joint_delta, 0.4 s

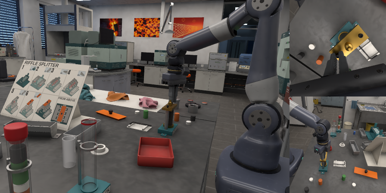R joints 10 13 98 0 69 -167, 410 -64 134, 0 0 -100, 40 92 0, 9. Torso joints 490. Base. Camera 126 781 341, 44 -87 -22, -89 -46 5

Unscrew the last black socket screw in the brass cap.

R500502503500495500515 B500500500
